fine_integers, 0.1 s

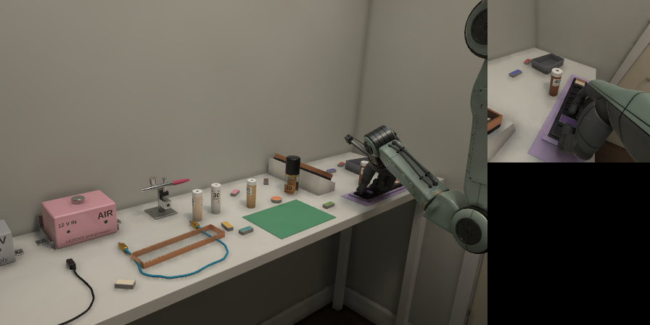R 392 -279 797, 34 -9 -94, -28 -96 0, 12, tips 22 34 129, 23 78 130, 8 53 89, -13 49 79. Base. Camera 14 966 1280, 55 -78 -31, -81 -58 3
39152,-27860,79690,30162,-4235,5425,1186,2194,3442,12863,2335,7796,13038,815,5279,8902,-1332,4858,7921,0,0,0

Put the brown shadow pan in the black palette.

39553,-27770,81786,30060,-3908,5453,1154,2186,3433,12863,2333,7792,13031,814,5289,8926,-1331,4860,7941,-19,0,2
